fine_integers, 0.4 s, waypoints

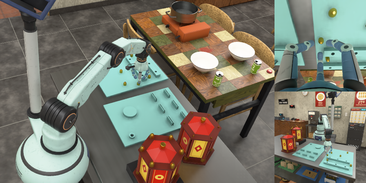R 580 346 883, 1 1 -100, 51 86 1, 39, tips 0 -27 146, 24 13 147, -24 14 147. Base. Camera -200 -917 2186, 38 62 -69, 89 -45 8
57983,34563,88348,8210,30247,125,3857,0,-2737,14631,2374,1321,14685,-2368,1360,14659,0,0,0

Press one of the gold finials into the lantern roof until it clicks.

57821,34653,85606,7945,30318,126,2251,0,-2030,14629,1511,875,14684,-1580,962,14661,1,-12,0
